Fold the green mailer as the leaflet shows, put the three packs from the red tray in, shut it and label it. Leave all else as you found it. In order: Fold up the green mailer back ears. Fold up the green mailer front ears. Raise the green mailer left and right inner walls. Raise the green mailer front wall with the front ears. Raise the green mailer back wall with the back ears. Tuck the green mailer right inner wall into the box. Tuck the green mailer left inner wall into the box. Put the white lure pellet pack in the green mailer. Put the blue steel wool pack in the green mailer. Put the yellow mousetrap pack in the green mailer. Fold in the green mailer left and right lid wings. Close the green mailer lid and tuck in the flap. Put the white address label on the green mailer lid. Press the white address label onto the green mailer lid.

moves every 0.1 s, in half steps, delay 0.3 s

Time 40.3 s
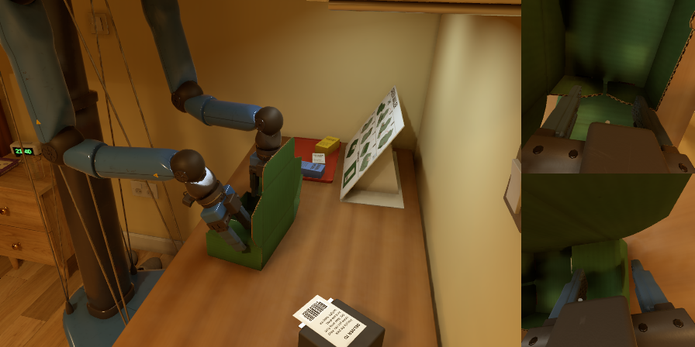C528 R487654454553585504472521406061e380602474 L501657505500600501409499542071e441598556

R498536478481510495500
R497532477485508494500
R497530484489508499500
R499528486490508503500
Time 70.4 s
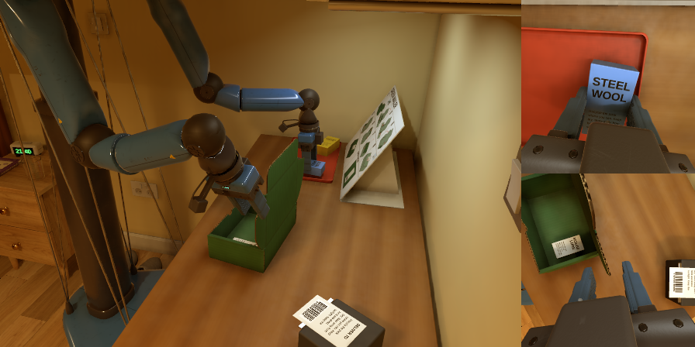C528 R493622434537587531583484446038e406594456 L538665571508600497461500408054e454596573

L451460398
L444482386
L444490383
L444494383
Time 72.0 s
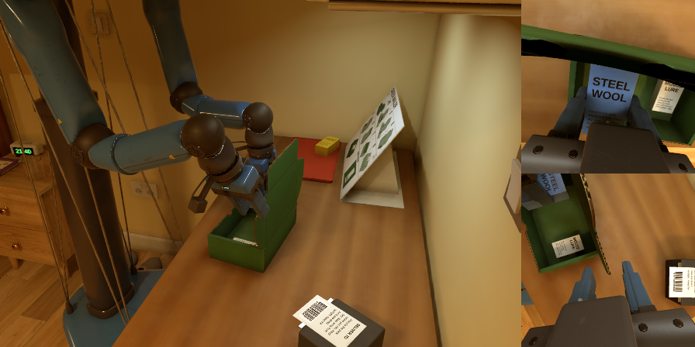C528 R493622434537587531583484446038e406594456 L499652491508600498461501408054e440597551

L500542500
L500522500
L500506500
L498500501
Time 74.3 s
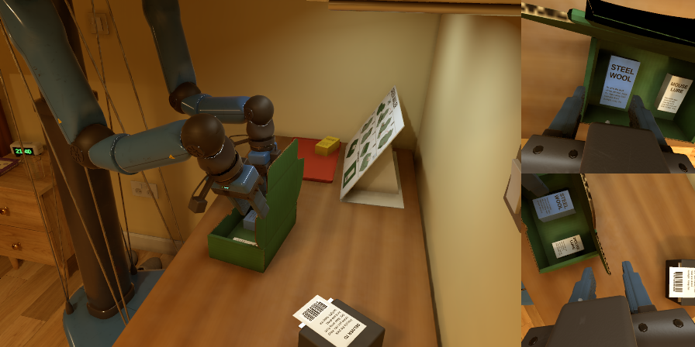C528 R493622434537587532583484446038e406594456 L501646498510599497467500406061e439599556

L555500620503462495500
L555498620503462495500
L557498618502460493500
L557498618502460493500
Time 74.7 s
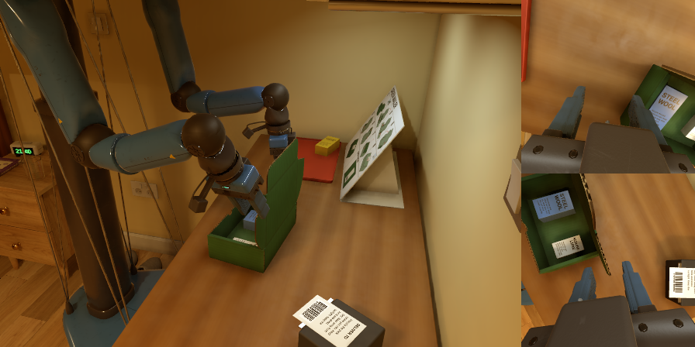C528 R493622434537587531583484446038e406594456 L514645524512599500490501401065e438600563

L557498621503460495500
L555498620503460495500
L557498618503460495500
L555498620503460495500
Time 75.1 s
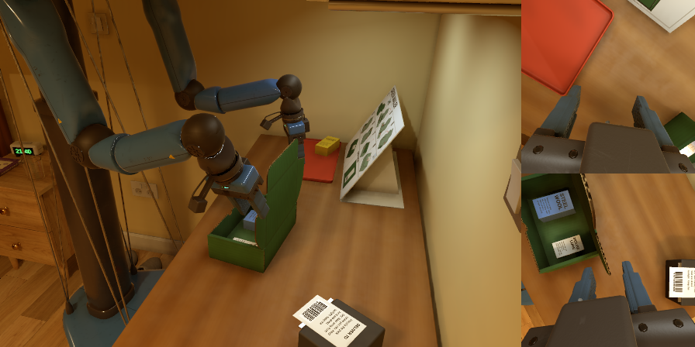C528 R493622434537587531583484446038e406594456 L526645550515599505520502402072e441600567

L555496620503460495500
L555496620503460495500
L555498620503460495500
L553498617503462495500
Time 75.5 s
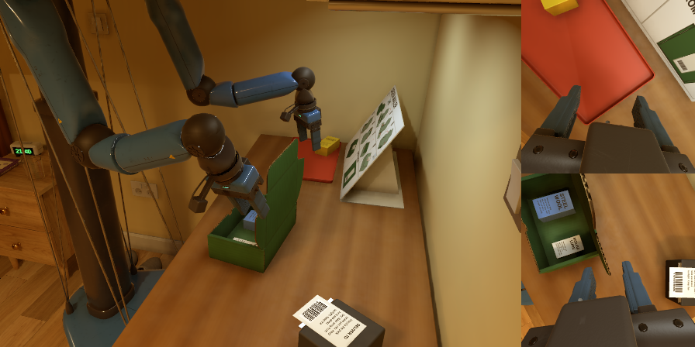C528 R493622434537587531583484446038e406594456 L539645576516598511548502412072e450597572

L550496606502464493500
L542496590502470493500
L532498572502476496500
L517498540503486497500
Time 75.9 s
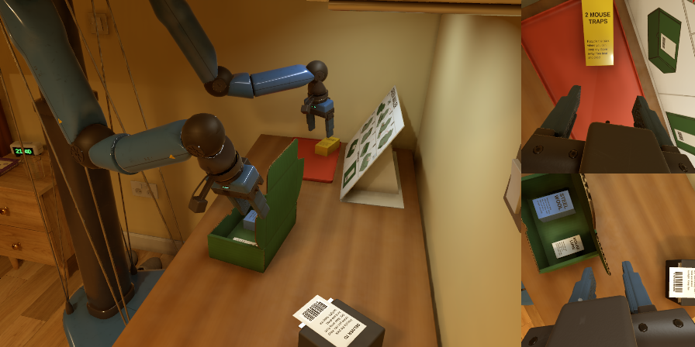C528 R493622434537587531583484446038e406594456 L551644602515597518572502431072e463591579

L506498513502496499500
L500498500
hold
L500504500
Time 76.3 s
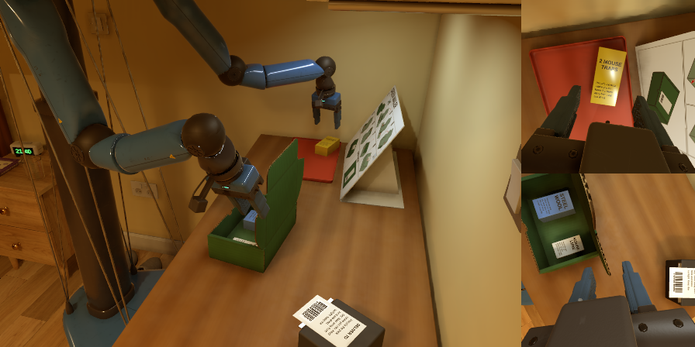C528 R493622434537587531583484446038e406594456 L558644617514597521583500444072e472585585

L505528506
L510554512
L510568515
L510572515
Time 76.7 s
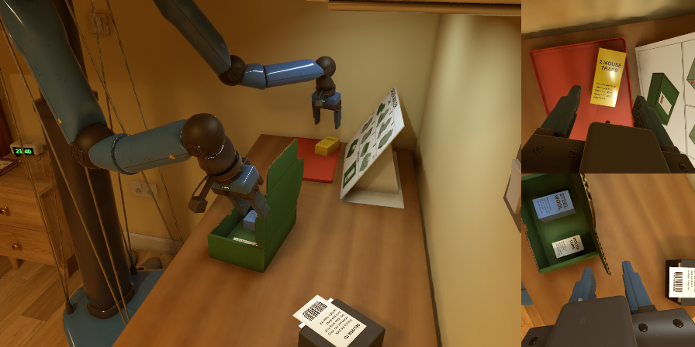C528 R493622434537587531583484446038e406594456 L558644617514597521583500444072e472585586

L510560512
L508542509
L504522505
hold
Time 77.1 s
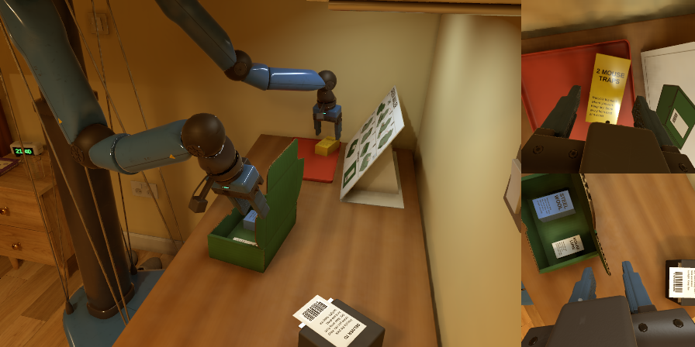C528 R493622434537587531583484446038e406594456 L560659620514597521583500445072e477581588

hold
L499498498500502500493
hold
hold
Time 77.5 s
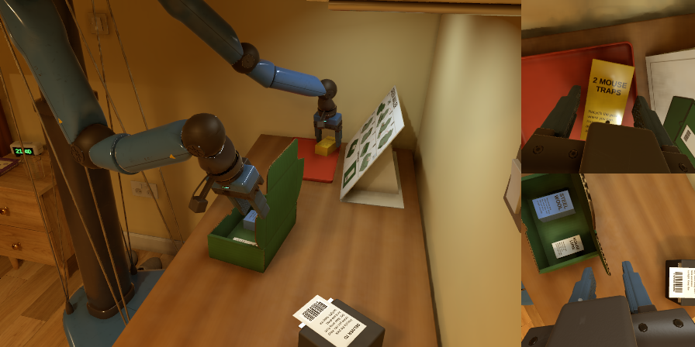C528 R493622434537587531583484446038e406594456 L561665621514597521583500444072e482576590

hold
L498500501500500500493
hold
L500500500500500500493
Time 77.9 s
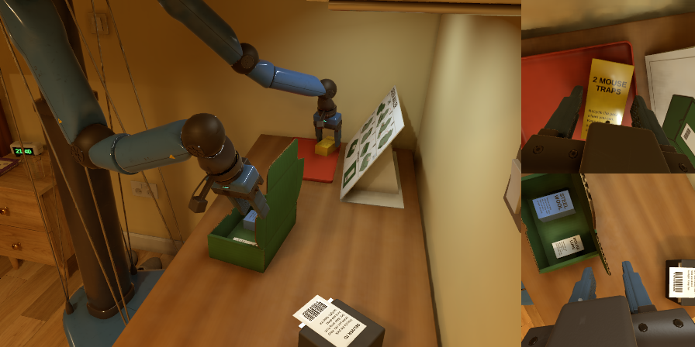C528 R493622434537587531583484446038e406594456 L561664621514597521583500444065e482576589

hold
L500500500500500500493
hold
L500500500500500500493
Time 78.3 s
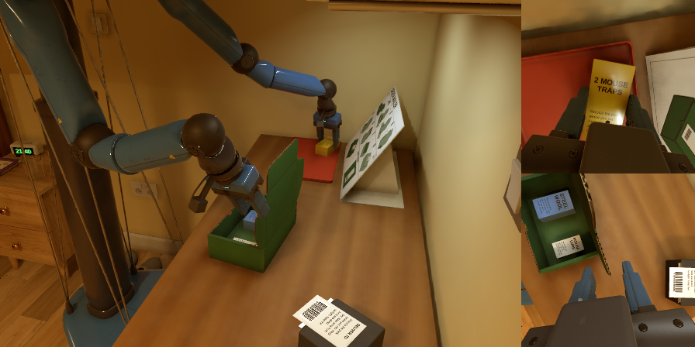C528 R493622434537587531583484446038e406594456 L561665621514597521583500444052e482576590

hold
hold
L494470489
L488442476
L473440445500502500500
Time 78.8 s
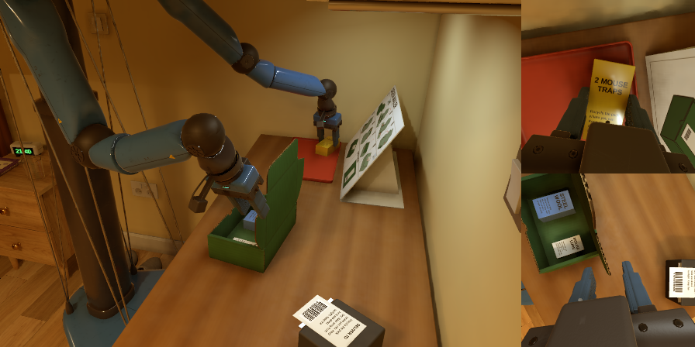C528 R493622434537587531583484446038e406594456 L561665621514597521583500444051e482576590

L459448415500504500500
L451452398500506500500
L449450392500506500500
L445456387501512502500
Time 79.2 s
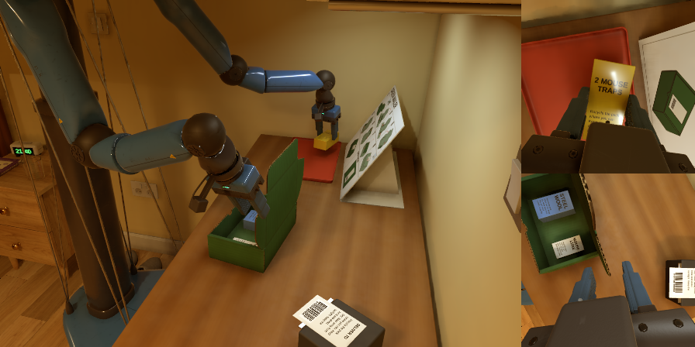C528 R493622434537587531583484446038e406594456 L557654612515597521582500443051e473585585

L444462386500518503500
L440472384498530501500
L434484383498542501500
L431492383500550500500
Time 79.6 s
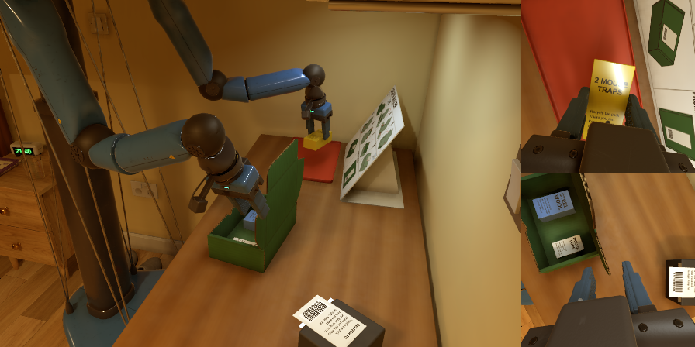C528 R493622434537587531583484446038e406594456 L545644588517596521577500437051e458594575

L431494383500552500500
L431494383498554501500
L433494382498554501500
L433494382498552501500
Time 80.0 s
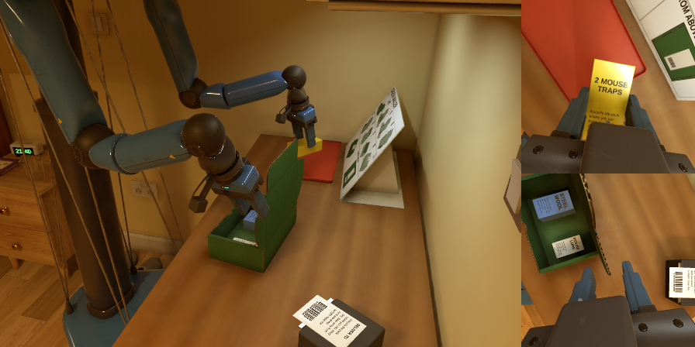C528 R493622434537587531583484446038e406594456 L531640563522596514553500415051e443599569

L433494379498552501500
L439496377498546501500
L445498375498540501500
L453498371498534501500
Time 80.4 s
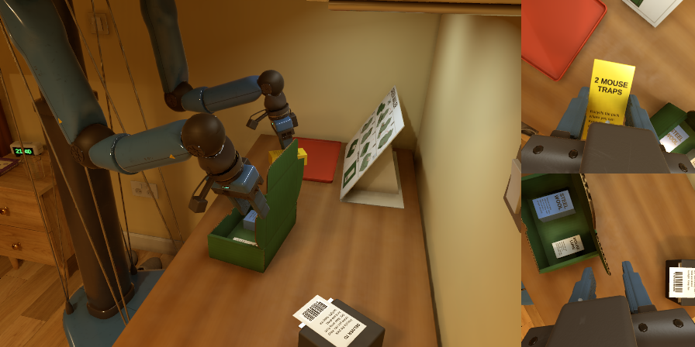C528 R493622434537587531583484446038e406594456 L516639537526597504516500401051e431601568

L456500369498530501500
L457500370498530501500
L457500370498530501500
L459508373497528500500
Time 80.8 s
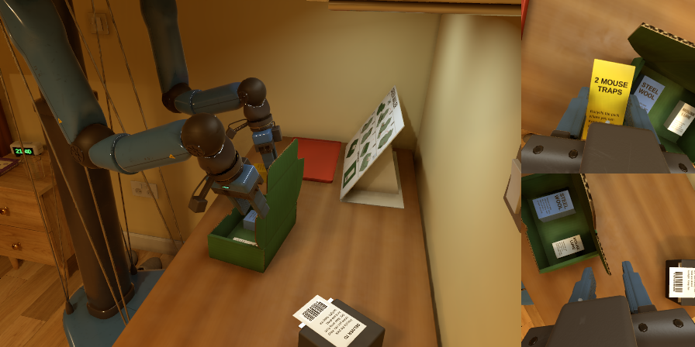C528 R493622434537587531583484446038e406594456 L505638513526597498490500401051e431601564

L461520382499526498500
L473548419500518500500
L487576464498508501500
L495582491
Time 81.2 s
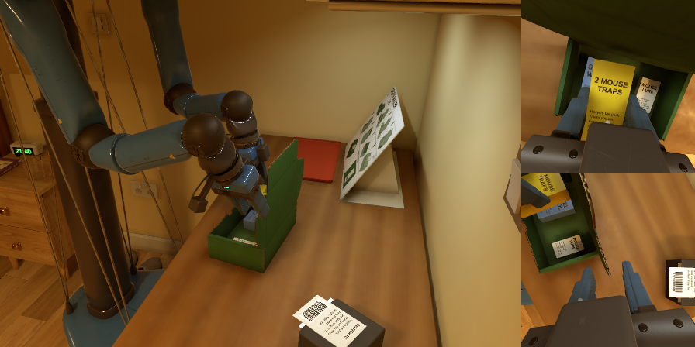C528 R493622434537587531583484446038e406594456 L495640482525597492466500406051e435599553

L500570500
L501556502
L500548500
L499530498
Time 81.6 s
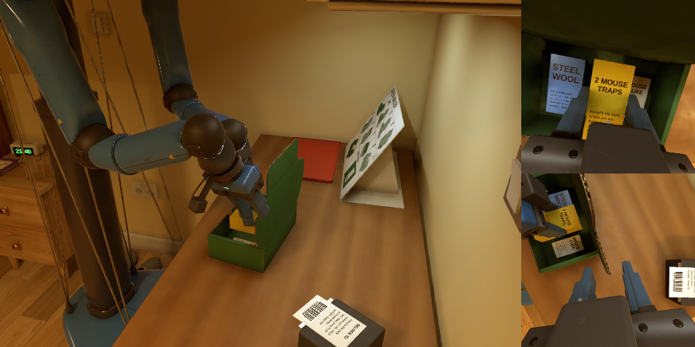C528 R493622434537587531583484446038e406594456 L492656474524597490461500408051e436597548

hold
L500500500
hold
L498500501500502500510
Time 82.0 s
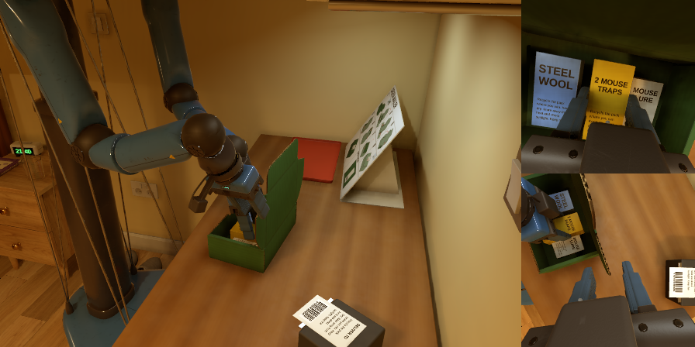C528 R493622434537587531583484446038e406594456 L492664474524597490461500408051e436597547

L498500501500502500507
L500498500500500500500
L500498500
hold
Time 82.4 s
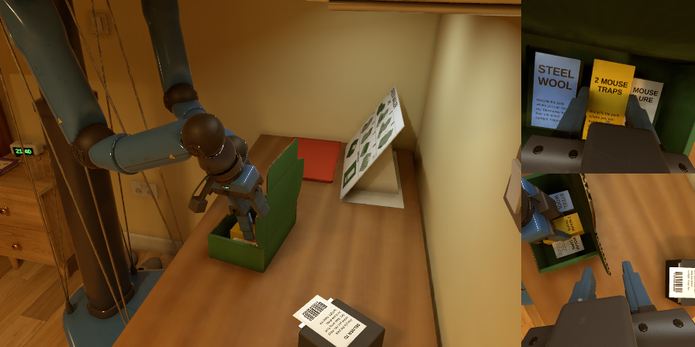C528 R493622434537587531583484446038e406594456 L492665474524597490460500408051e436597547

hold
hold
L498474501
L497440503500500500493
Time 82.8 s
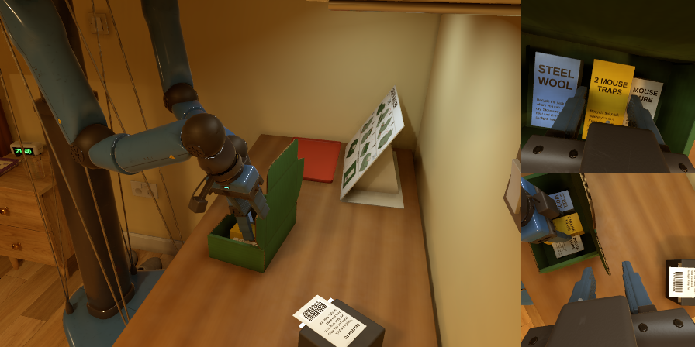C528 R493622434537587531583484446038e406594456 L492664474524597490460500408058e436597548

L501412514499508498500
L509398531499518496493
L526408558498536494500
L545430584495556491495
